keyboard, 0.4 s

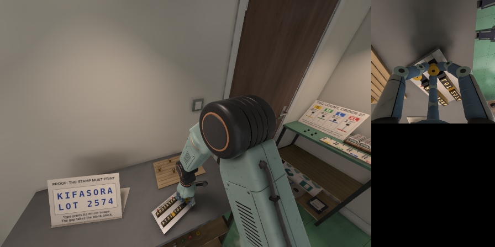R 5 676 344, 0 100 -1, -38 -1 -92, 19, tips 0 -17 146, 16 9 147, -15 9 146. Base. Camera 726, 0 52 85, 100 0 0

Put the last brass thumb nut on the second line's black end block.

> a1 f3 s1 x15
